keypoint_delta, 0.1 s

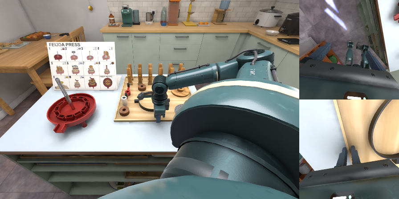R 42 495 420, 0 100 1, -2 -1 100, 14. L -438 172 -9, 0 100 0, 65 0 76, 110. Base. Head -50 41. Camera 513, 0 66 75, 100 0 0

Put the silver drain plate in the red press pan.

R500501500500500512500500484 L500500500 B500500500 E501500
